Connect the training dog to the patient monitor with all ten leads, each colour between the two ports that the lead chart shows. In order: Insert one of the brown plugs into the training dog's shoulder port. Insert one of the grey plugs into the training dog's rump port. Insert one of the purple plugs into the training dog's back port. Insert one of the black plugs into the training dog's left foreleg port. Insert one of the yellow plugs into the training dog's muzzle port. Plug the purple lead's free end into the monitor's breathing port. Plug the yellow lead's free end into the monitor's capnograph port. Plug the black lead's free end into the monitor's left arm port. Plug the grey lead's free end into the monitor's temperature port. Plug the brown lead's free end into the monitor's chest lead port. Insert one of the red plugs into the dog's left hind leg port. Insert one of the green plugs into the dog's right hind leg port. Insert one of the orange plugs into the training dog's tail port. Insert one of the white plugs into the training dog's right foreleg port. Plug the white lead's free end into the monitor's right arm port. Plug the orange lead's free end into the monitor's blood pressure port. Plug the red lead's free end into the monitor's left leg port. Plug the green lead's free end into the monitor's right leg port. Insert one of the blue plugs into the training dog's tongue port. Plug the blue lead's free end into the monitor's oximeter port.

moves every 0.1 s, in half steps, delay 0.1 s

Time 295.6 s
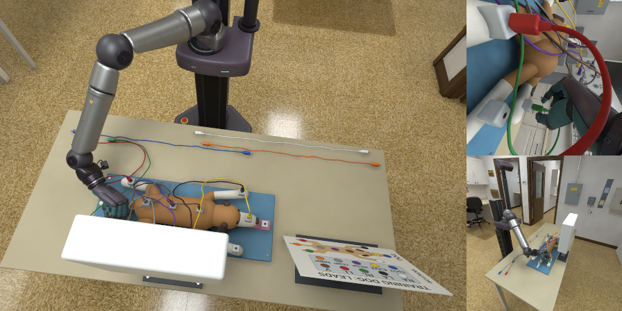C564 R422743308494559419599493488012t515528625i516566625m506543573r490540565l478539559e430655408

R510454565
R514434578
R518404592501500498500
R525376599502502497500
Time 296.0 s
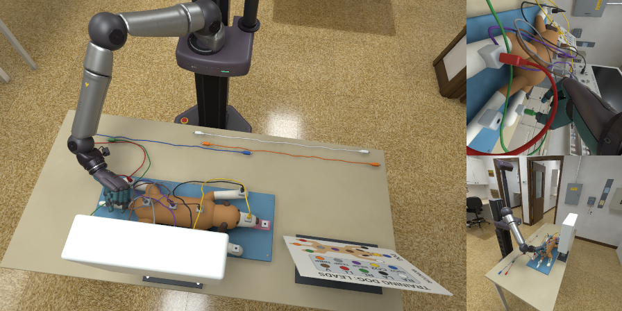C564 R424733319494558419599493487011t515528625i516566625m506543574r490540566l478539560e429640417

R539360599505502496500e539356586
R554354596507504492500e558356589
R584376588511508488500e570370580
R622416572515516481500
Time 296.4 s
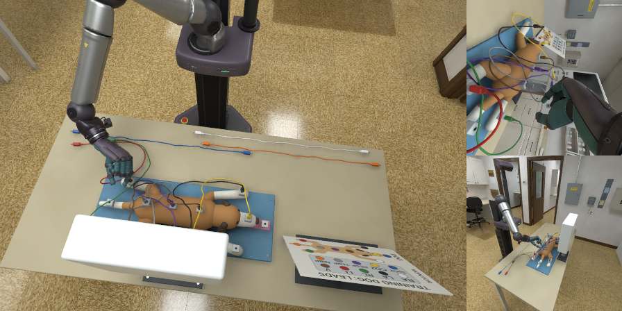C564 R434709336494562422598488483011t515528625i516566625m506543574r490540566l478539560e437616431

R658456558521520475500
R675482547525524471500
R682492544525524471500
R682494544525524471500
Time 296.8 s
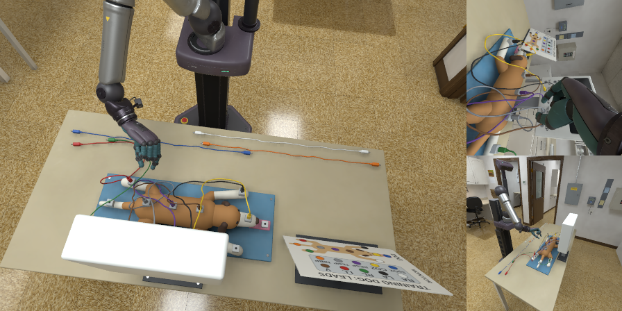C564 R462706344495573431592476468011t515528625i516566625m506543574r490540566l478539560e450603437

R683496544525524471500e564462517
R682496544526524469500
R682498544526524469500
R679498544525524471500
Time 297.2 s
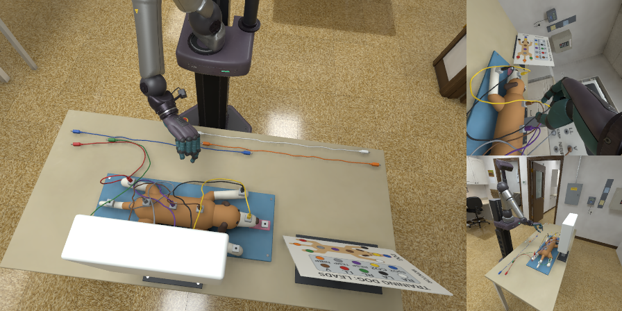C564 R489706350499581442582468453011t515528625i516566625m506543574r490540566l478539560e460597439

R679498544525526471500
R679498544525526471500
R679498544525526471500
R677496543525526471500
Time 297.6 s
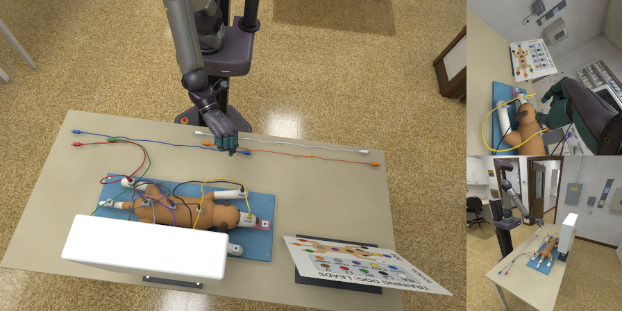C564 R519706357505589454569463437011t515528625i516566625m506543574r490540566l478539560e474594437

R677498543526526469500
R677496543526526469500
R677498543526526469500
R677498543525526471500
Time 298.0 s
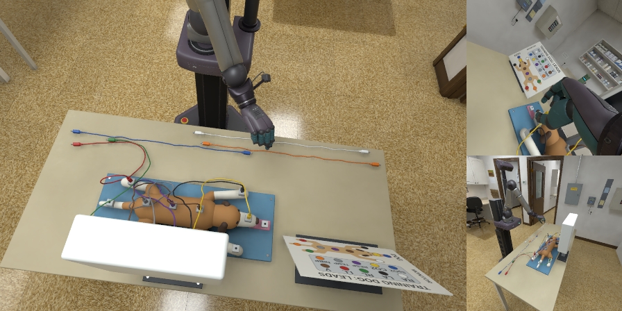C564 R549706364515593466552463423011t515528625i516566625m506543574r490540566l478539560e490593434

R677498543524526470500
R677498543524526470500e592522473
R676498545525526471500e590528470
R676498545525526471500
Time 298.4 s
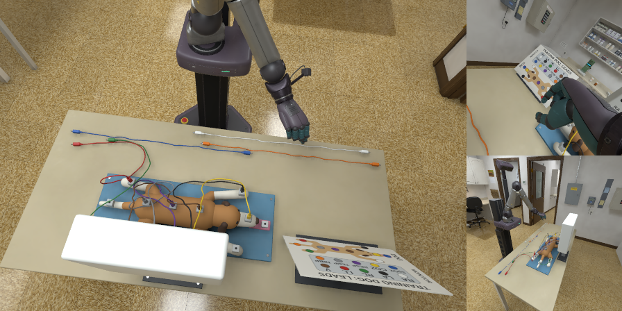C564 R579706371527593476534468412011t515528625i516566625m506543574r490540566l478539560e505597430

R675504542525526471500
R675514540526526469500
R669538530525526471500
R659568515523524471500
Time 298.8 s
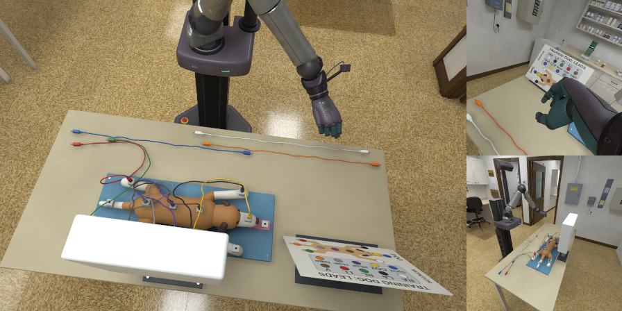C564 R609708377540590485515478404011t515528625i516566625m506543574r490540566l478539560e521605423

R649594500522522473500
R642608492522522473500
R639614488521522475500
R638616487519522474500
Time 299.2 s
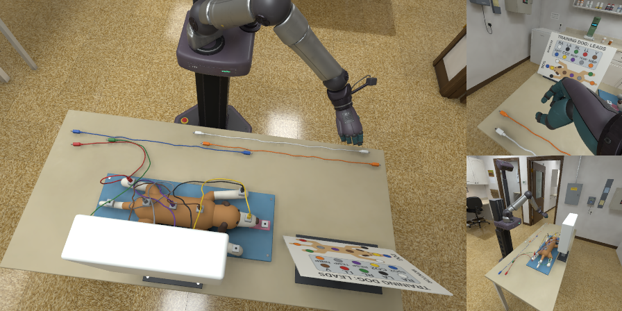C564 R635724377551586491500489401011t515528625i516566625m506543574r490540566l478539560e540625414

R630622488518520476500
R613630490513516480500
R584626492510512485500
R554612493
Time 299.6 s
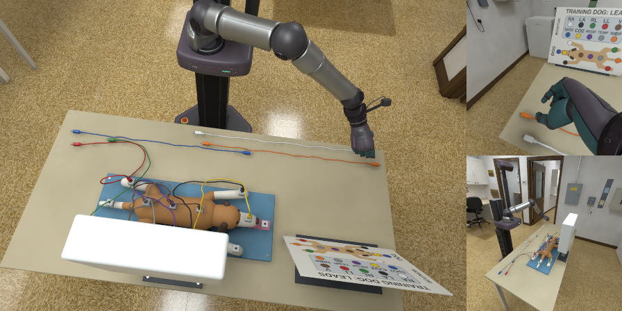C564 R655745375559580493490499401011t515528625i516566625m506543574r490540566l478539560e555651412

R528580495
R511544497
R503518499
hold
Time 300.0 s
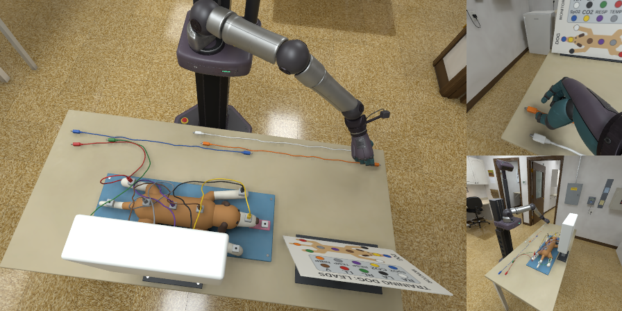C564 R659755374561579493488500401011t515528625i516566625m506543574r490540566l478539560e559662414

hold
hold
R505512498
R514524496498500499500
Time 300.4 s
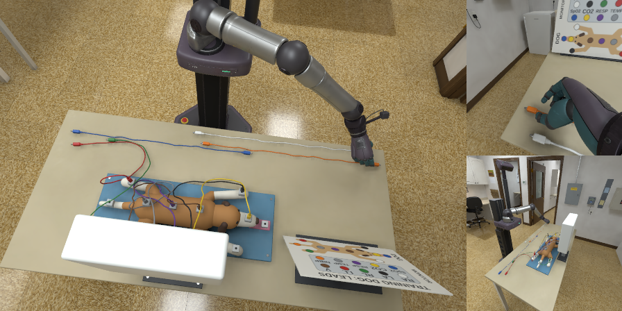C564 R659756374561579493488500401011t515528625i516566625m506543574r490540566l478539560e559663414

R520532497
R521530500
R521526500
R518522501
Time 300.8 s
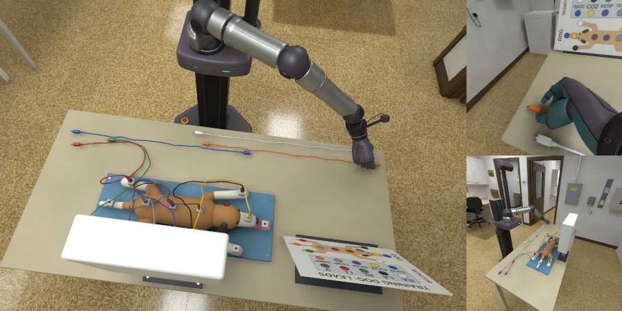C564 R663762373561579493489500401011t515528625i516566625m506543574r490540566l478539560e562670416

R512516500
hold
hold
hold
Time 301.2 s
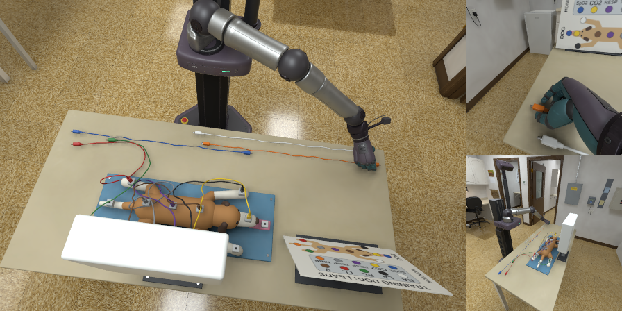C564 R665763373561579493488500401011t516528625i516566625m506543574r490540566l478539560e563674417

hold
Rt499506500i500495500
hold
Ri500495500
Rt498506499i500494500
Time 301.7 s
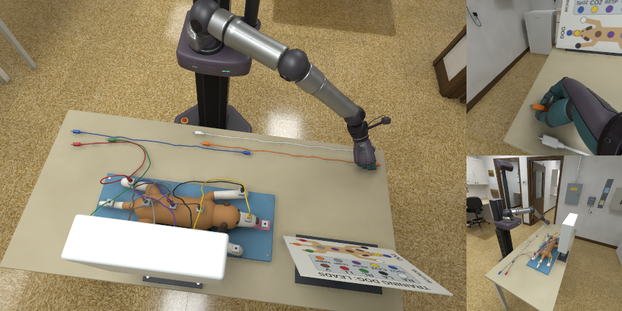C564 R665763373561579493489500401005t517533625i516562626m506543574r490540566l478539560e563674417

Rt498506499
Ri500494500
Ri501495498l501500499
Rt500511496i502489495m500500498r500500498l501500498
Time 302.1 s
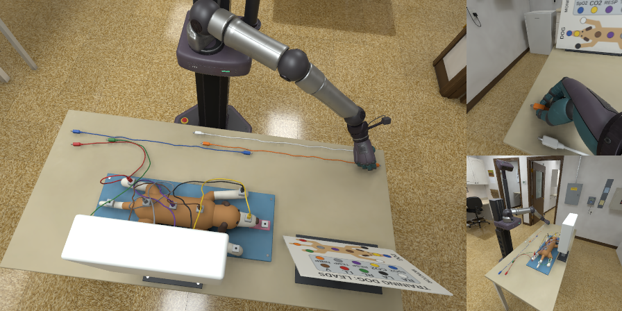C564 R665763373561579492488500401001t516535625i516559626m506543574r490540566l478539560e563674417

Rt501517494i503483493m500500497r500500497l501500497
Rt501517493
Ri503483494m500500497r500500497l501500497
Rm500500497r500500497
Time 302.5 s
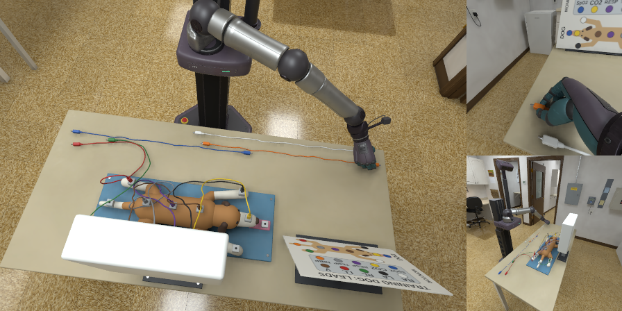C564 R665763373561579493488500401000t517536624i516558625m506544570r490540562l479539556e563674417

Rt500517494m500500497l501501498
Rm500500497r500501497l500500498
R496494503
R496484503m500500497r500501497l500500498
R496466503t500514495i501486494m500500497r500501497l500501498
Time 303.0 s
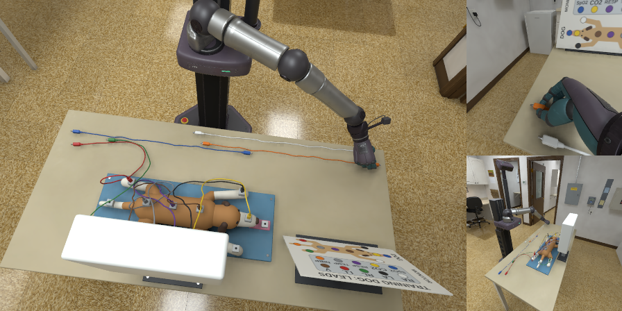C564 R665763373561579493488500401000t516536624i517558626m506544567r490541559l479539554e563673417

R496444503t501509498i501491497m500500497
R482422504497498501500t501507498i501492497m500501498r500501498l500501499
R458400509494494506500i501492498r500501499l500501499
R424388513490490510500
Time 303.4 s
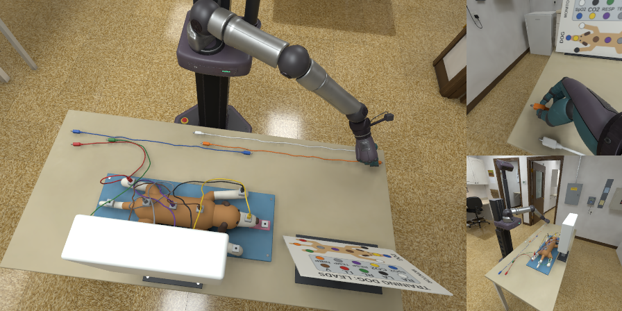C564 R664754373561579493489499401001t516535624i516559625m506544564r490542556l478541552e560662415

R389388519484484516500t501510497i501491497
R364394523482482520500t501511497i502488496l500501500
R350400527479480521500t501513496i502487495m500500499
R347402529478478522500t502515495i503486495
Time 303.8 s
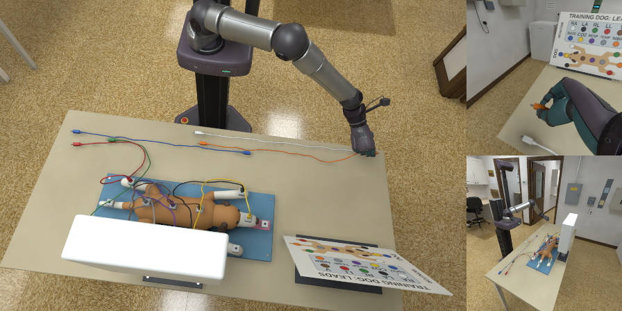C564 R646736376555583490498490401001t516535624i516559626m506545563r490542556l478542551e548636412

R345404528478478522500t502516494i503484494
R342410525478478522500t502517494i503483494
R337426517477478524500
R330448506477476524500i502483493
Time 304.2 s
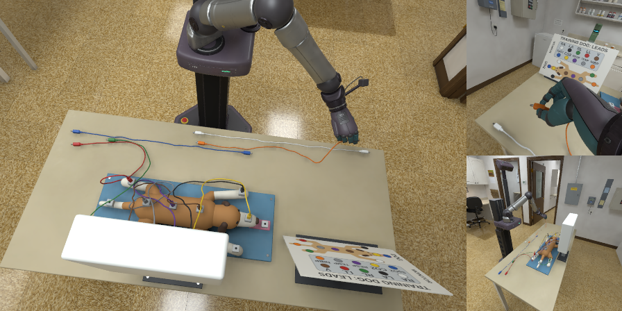C564 R621721380546588486512478403000t516536624i517558626m506545563r490543556l478542551e531614418

R325470494477476526500
R320488487477476526500
R321496485477476526500
R321500485477476526500
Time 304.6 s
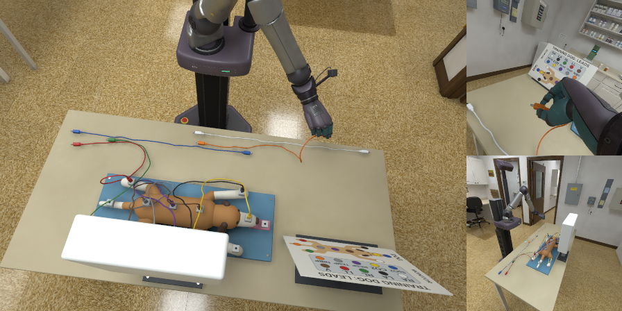C564 R588716378535591478531467411001t516536624i516558625m506545563r490543556l478542551e515603422

R322500483477476526500
R322500483477474524500t502515495i503485495e400476511
R322500483477474524500t501513495i502487495e398480510
R321500485476474523500t501512496i502489496e399486513
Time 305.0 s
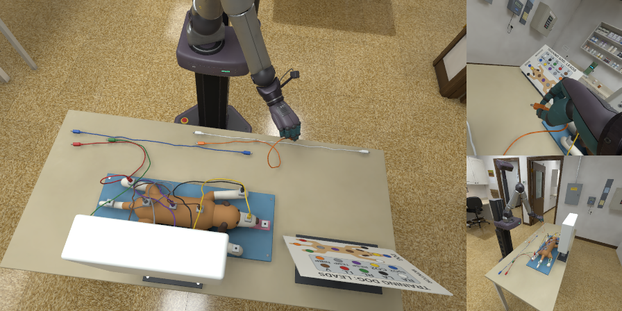C564 R562716374526592471546461420001t517536624i516558626m506545563r490543556l478542551e499598424

R321500485475476525500t501507498i501492498e403490517
R322500486475476525500t501509497i501491497e405494518
R322500486477476524500t501511496i502489496e409496520
R322502486477474524500t501509497i502490496e414500519
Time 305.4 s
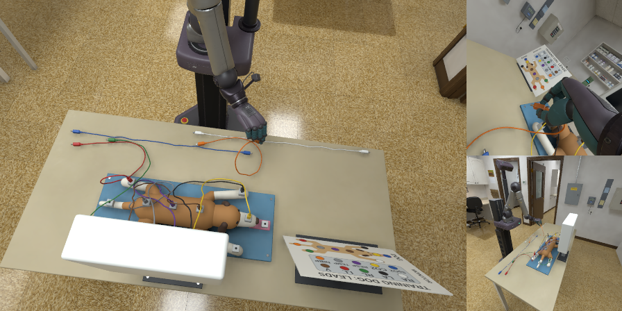C564 R532716371518590460562458433001t517536624i516559626m506545563r490543556l478542551e483597427

R321502485477474524500t500508498i501492498
R321502485477474526500t501509497i501491497
R321502485477474526500t500511497i501489497
R322502486477474526500t501513496i502487495
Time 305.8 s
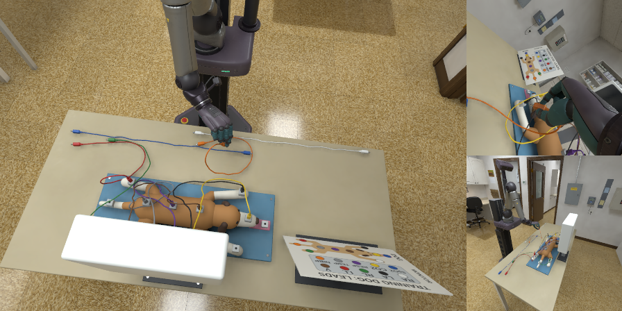C564 R502716367512586450576460449001t517535624i516559626m506545562r490543556l478542551e470598430

R320504487477474524500t501514495i503485494
R320504487477474524500t501513496i502487495
R320504487477476524500t501511497i502489497
R321504485475476525500t500509497i501491497r500501499
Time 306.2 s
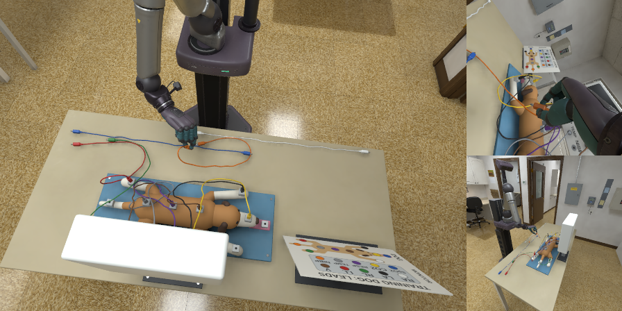C564 R472716364508580440587465466001t517536624i516558625m506545562r490543556l478542551e459603429

R321504485475476525500t500507498i501492498r500501500
R322504483475476525500m500500501
R322502483477476526500
R330508468477476524500
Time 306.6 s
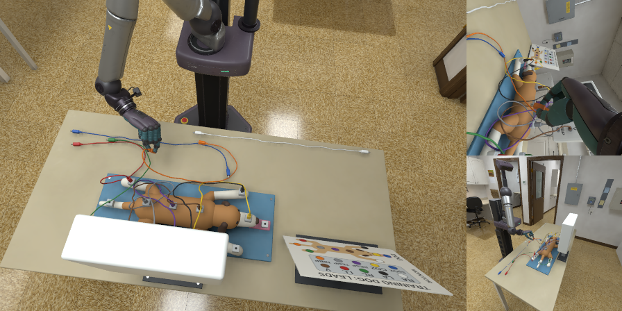C564 R442717360507571430595474483001t517535624i516559626m506545563r490543556l478542551e447611426

R347522442478478522500
R376538411479480521500
R409554379483484518500t500509498i501491497
R443550384486488513500t501510497i502489496
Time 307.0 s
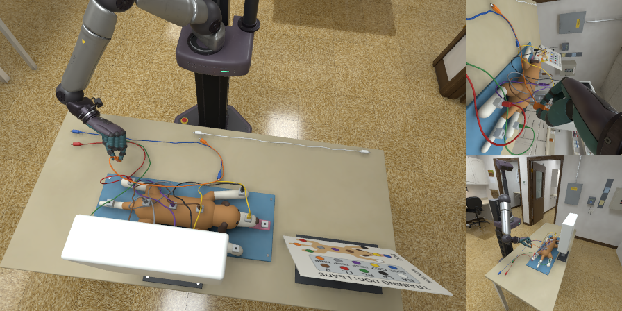C564 R418720349508564423599485499001t517535624i516559626m506545563r490543556l478542551e435628419

R475532422t501512496i502488495
R493512464t501514495i502486495
Rt501516494i503485494m500500499
Rt500510497i501490497
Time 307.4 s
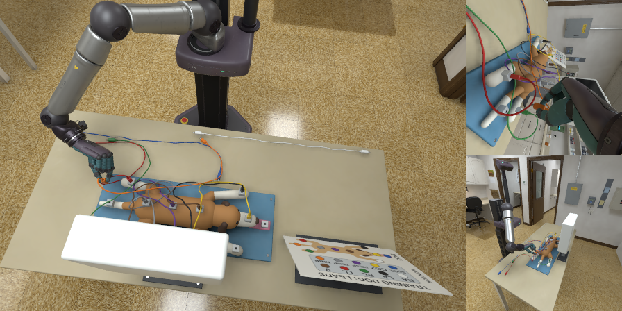C564 R412726337509561421599489503001t517536624i516558625m506545563r490543556l478542551e433637414

R503498499499502502500t500507498i501492498
hold
Rm500500501
R500504496
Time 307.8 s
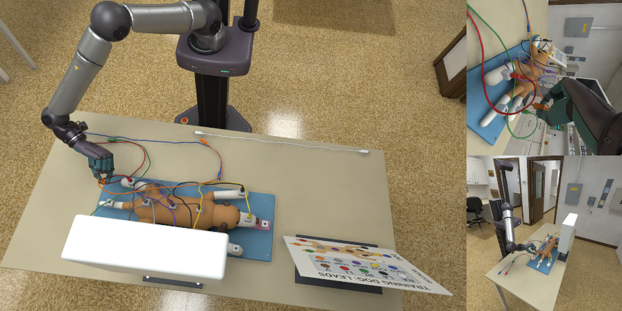C564 R412726336508561421599490503001t517535624i516559626m506545562r490543556l478542551e433637414

R492532466496498503500e484548487
R482564437494494506500
R481584439
R489582462t500508498i501491497
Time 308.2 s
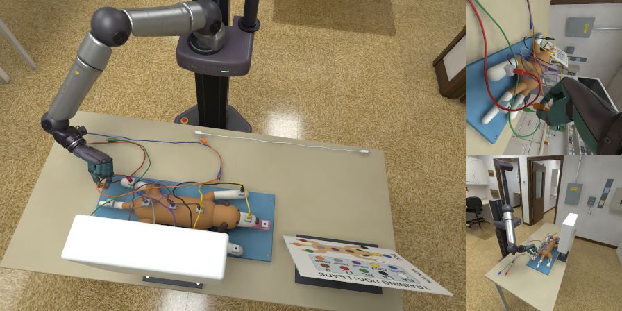C564 R410732330509559420600492505001t517535624i516559626m507545563r490543556l478542551e430648410

R497556485t500510497i502489496
Rt499513496i502487496
R502508501t499509497i501491497
hold
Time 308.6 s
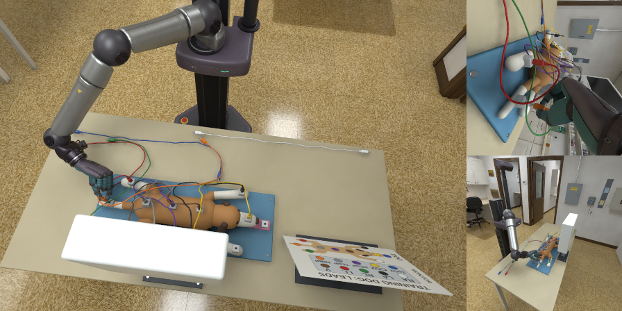C564 R409741327509559420600493506001t516535625i516558626m507545563r490543556l478542551e429655409

hold
hold
hold
R503498502
R506498501
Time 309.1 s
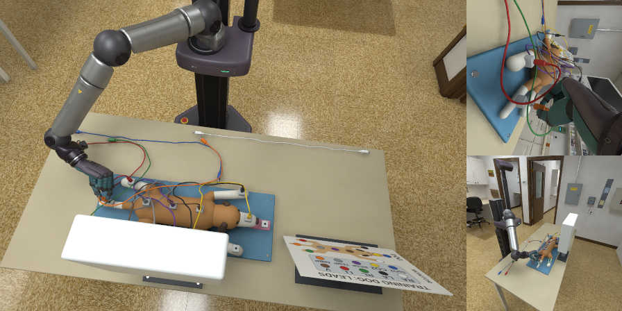C564 R409741327509559420600493505001t516535624i516558626m507545563r490543556l478542551e429655409

hold
hold
hold
hold
R491498504
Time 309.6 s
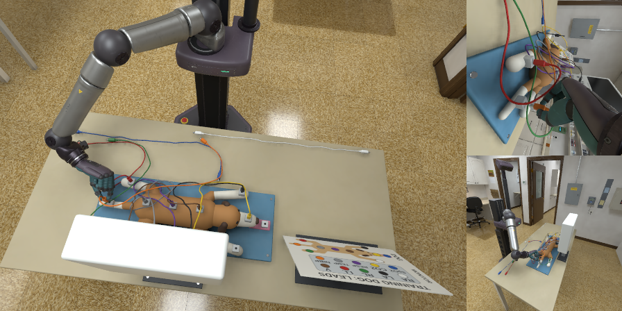C564 R410741327509559420600493506001t516535624i516558626m507545563r490543556l478542551e429655409

R479498504
R471504502
R474510497
R483514489
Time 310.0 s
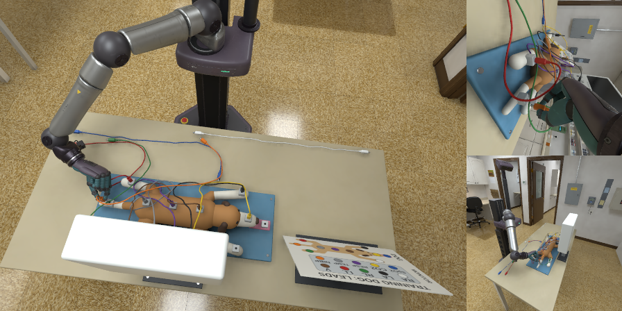C564 R406742327509559420600493506001t515535624i516558626m507545563r490543556l478542551e428659409

R495512481
R506508476
R515504474
R520502472
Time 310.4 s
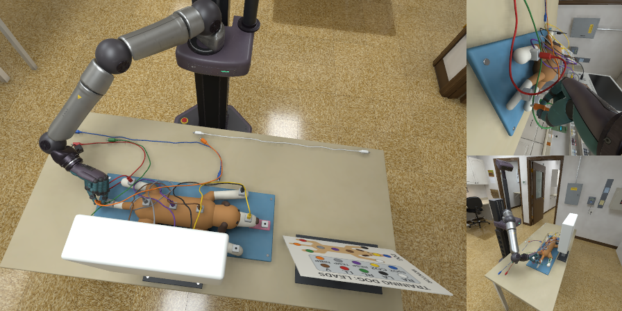C564 R406744323509559420600493506001t515535624i516558626m507545563r490543556l478542551e428663408

R521500470
R519502474
R515506476
R510512485
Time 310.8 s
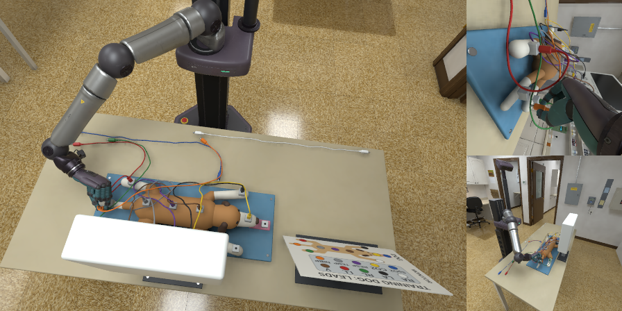C564 R409745318509559420600493505001t515535624i516558626m507545563r490543556l478542551e430665406

R506516494
R498516503
R493514512
R489508517
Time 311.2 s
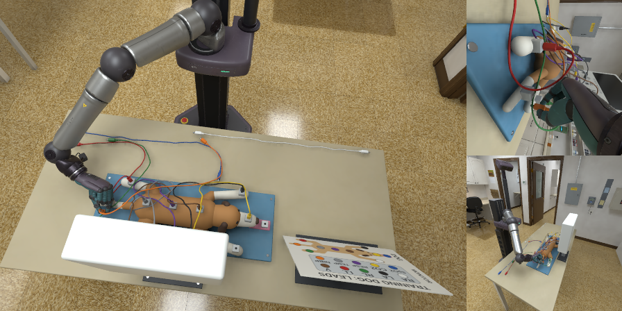C564 R409748318509559420600493505001t515535624i516558626m507545563r490543556l478542551e430668405

R485502519
R484498521
R486496522
R489486519
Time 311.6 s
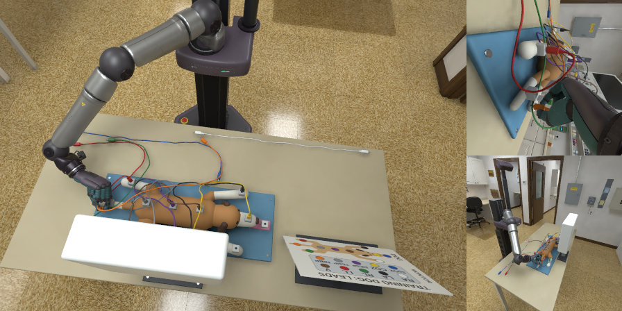C564 R406748321509559420600493506001t515535624i516558626m507545563r490543556l478542551e429668407

R496476516
R502470513
R509470512
R515474515
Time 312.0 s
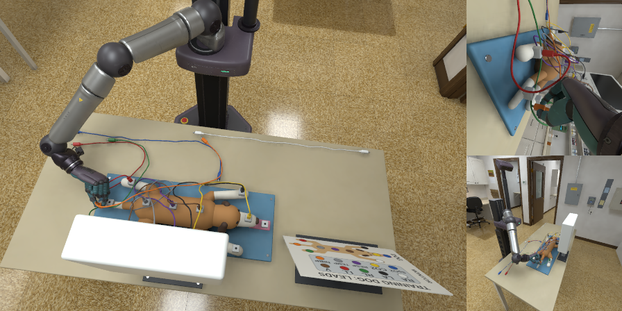C564 R406744323509559420600493505001t515535624i516558626m507545563r490543556l478542551e428663408

R522480519e497460510
R524486523e499460511
R526488523e501460510
R520492518e506474501
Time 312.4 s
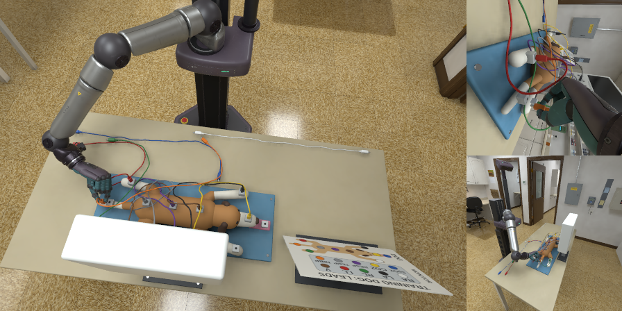C564 R409742326509559419600493505001t515535624i516558626m507545563r490543556l478542551e429656409

R512496511
hold
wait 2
R503506502
R504516500
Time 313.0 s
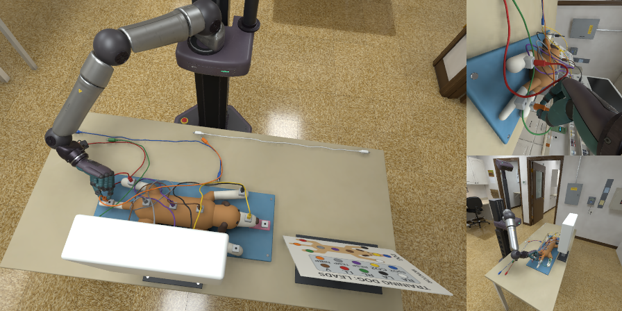C564 R410742327509559420600493506001t515535624i516558626m507545563r490543556l478542551e429655409

R504520500
R503516499
R502514501
R502512501
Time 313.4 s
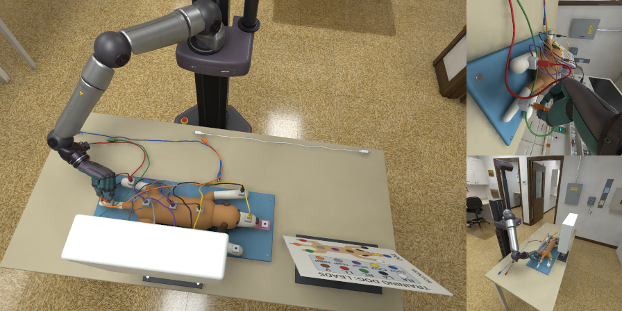C564 R410745327509559420600493506001t515535624i516558626m507545563r490543556l478542551e429657408

hold
Rt501511497i502489497
Rt502512496i502488496
Rt502514496i502486495
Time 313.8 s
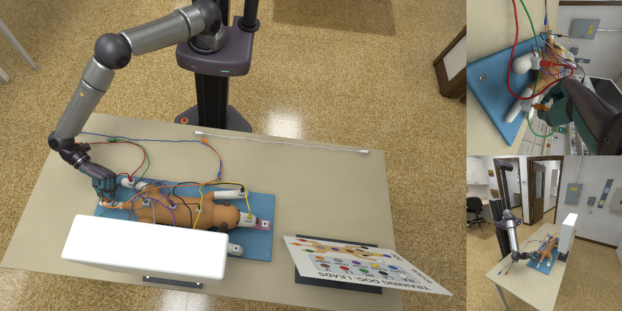C564 R410745327509559419600493506001t514536624i516559626m507545563r490543556l478542551e429658408

Rt502515495i503484494m500500499
Rt502517494i503482493
Rt504526489i505474488m500501500
Rt505535483i507466481m500500501
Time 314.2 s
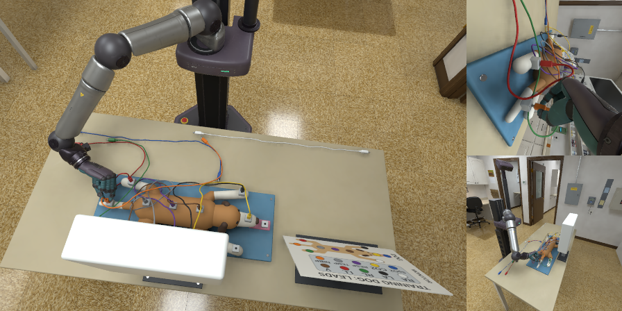C564 R410746327509559419600493506000t514536624i516558626m507545563r490543556l478542551e429658408

R499504502i507465481
R496508503t505535482
R492512502m500500499
R487516502i507464480
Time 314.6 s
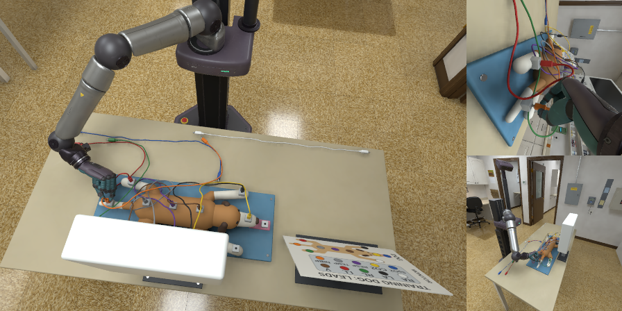C564 R410746327509558419600492506000t513538624i516559626m507545563r490543556l478542551e429659408

R486520501
R487520502
hold
R495518504
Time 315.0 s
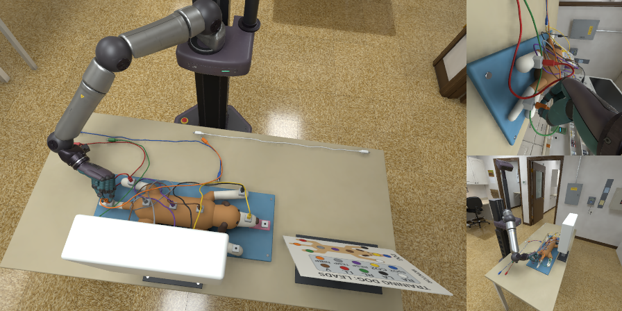C564 R409747327510558419599492506000t513540623i515561626m507545562r490543556l478542551e428662408

R501518503
R503518502
R503516502
hold
